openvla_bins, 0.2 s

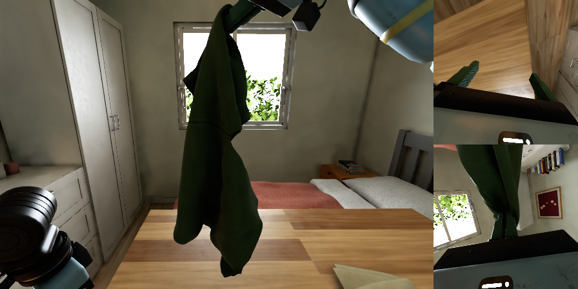R 25 -228 355, -65 16 74, -71 21 -67, 4. L -243 290 330, 9 91 40, -87 -13 48, 110. Base. Head 0 15. Camera 549, 0 -97 -26

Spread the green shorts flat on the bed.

128 128 128 128 128 128 5 128 128 128 128 128 128 255 128 128 128 128 128
